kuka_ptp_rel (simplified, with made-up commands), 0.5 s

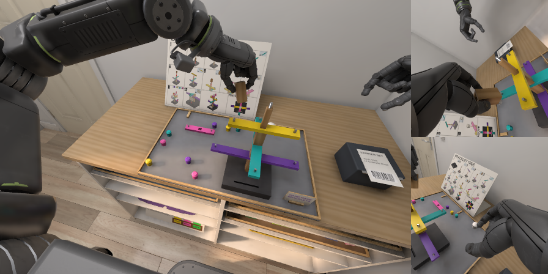R joints 125 68 -104 97 128 -65 13, 493 -240 298, -21 45 -87, 90 43 0, 21, tips 13 16 105, 12 63 105, 6 37 62, -9 34 55, -18 33 50. L joints 110 45 -85 112 103 -53 -3, 475 32 290, 24 -15 -96, -29 93 -22, 9, tips 13 -26 104, 13 -56 105, 5 -38 53, -8 -36 47, -18 -35 43. Torso joints 624. Base. Camera 130 20 493, 65 17 -74, 26 -97 0

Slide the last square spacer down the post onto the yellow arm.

R: PTP_REL {A1 -0.04, A2 -0.12, A3 -0.02, A4 -0.05, A5 -0.02, A6 0.05, A7 0.03}
R: GRIP(21.5)
L: PTP_REL {A1 8.44, A2 -10.33, A3 0.19, A4 2.09, A5 -6.17, A6 -3.47, A7 -4.01}
L: GRIP(0.0)
